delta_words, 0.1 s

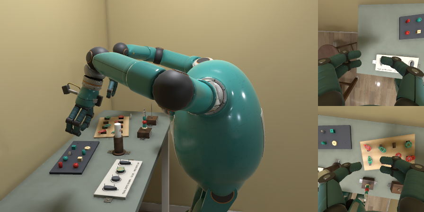R -247 385 1396, -28 96 -3, -1 3 100, 37, tips 0 -28 130, 12 26 131, -12 27 131. L -251 344 840, -32 94 -9, 15 14 98, 40, tips 0 29 130, 12 -28 131, -12 -28 131. Base. Camera 577, 0 30 95, 100 1 0

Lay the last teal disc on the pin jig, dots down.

R left 15 down 13 away 58 tipaway 2 ccw 3 tipright 4 open 1t500500500i500500500m500500500 L right 0 open 1t500500500i500500500m500500500
